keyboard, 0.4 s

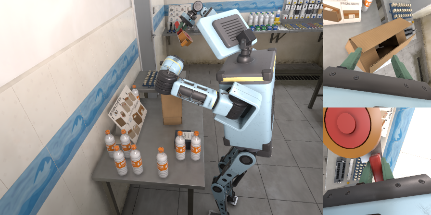R 106 407 1614, -65 74 -15, -66 -66 -37, 22. L 17 639 1308, -20 77 61, 59 -40 70, 77. Base. Camera 1044, -4 56 83, 100 7 0

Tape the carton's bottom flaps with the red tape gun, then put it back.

R> a63 f21 w49 i19 q14 j14 x21 L> d1 f3 w11 k1 e24 j14
